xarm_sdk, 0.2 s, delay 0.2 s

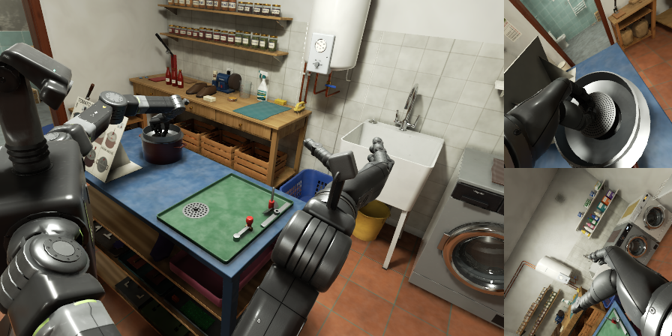R 489 -331 1399, 36 92 15, 93 -36 1, 96, tips 15 -12 123, 21 106 124, 4 106 125, -13 107 122, -28 104 102. L 400 759 992, 2 15 -99, 62 -78 -11, 8, tips 16 -33 124, 24 -56 126, 6 -56 125, -10 -43 56, -22 -42 51. Base. Camera 135 -651 1591, 43 76 -48, 89 -46 8
right.set_servo_cartesian([489.3, -331.2, 1398.7, 2.5, -81.4, -113.6])
right.set_gripper_position(850)
right.move_thumb(14.9, -12.0, 123.1)
right.move_index(21.1, 105.6, 124.2)
right.move_middle(4.0, 106.3, 125.3)
right.move_ring(-12.5, 106.7, 121.6)
right.move_little(-28.1, 104.4, 102.2)
left.set_servo_cartesian([400.3, 758.9, 991.7, -173.8, -5.9, 37.7])
left.set_gripper_position(70)
left.move_thumb(15.7, -32.9, 124.1)
left.move_index(23.9, -55.6, 125.5)
left.move_middle(5.9, -56.2, 124.8)
left.move_ring(-10.4, -43.0, 56.1)
left.move_little(-22.1, -41.8, 51.2)
base.move(0.0, 0.0, 0.0)

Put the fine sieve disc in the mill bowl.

right.set_servo_cartesian([489.1, -331.6, 1398.7, 2.8, -81.2, -113.9])
left.set_servo_cartesian([401.4, 759.2, 973.5, -173.7, -6.3, 37.6])
left.set_gripper_position(0)
left.move_thumb(19.8, -53.2, 116.9)
left.move_index(21.7, -44.1, 120.9)
left.move_middle(5.5, -47.5, 120.5)
left.move_ring(-10.7, -42.5, 55.6)
left.move_little(-21.4, -41.0, 50.9)
base.move(0.0, -0.2, 0.0)
